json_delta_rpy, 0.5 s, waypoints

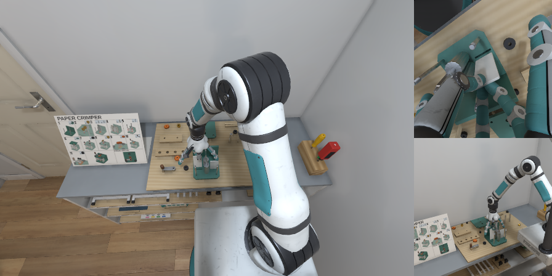R 464 207 143, -9 1 -100, 99 9 -9, 2, tips 0 -7 146, 94 -31 144, 5 8 147, -6 8 148, -90 -29 145. Base. Camera 16 185 905, 59 -3 -81, -5 -100 0

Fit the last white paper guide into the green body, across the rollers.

{"arm": {"position": {"x": -0.5, "y": -0.2, "z": -5.1}, "rotation": {"roll": 0.1, "pitch": 0.2, "yaw": -0.4}, "grip": 0.00, "thumb": {"thumb_x": -2.0, "thumb_y": 14.0, "thumb_z": -9.0}, "index": {"index_x": 0.4, "index_y": -0.3, "index_z": -0.5}, "middle": {"middle_x": -11.7, "middle_y": -14.1, "middle_z": -11.9}, "ring": {"ring_x": 6.6, "ring_y": -6.4, "ring_z": -5.0}, "little": {"little_x": 0.0, "little_y": 0.1, "little_z": 0.1}}, "base": {"forward": 0.1, "left": 0.0, "turn_left": 0.0}}
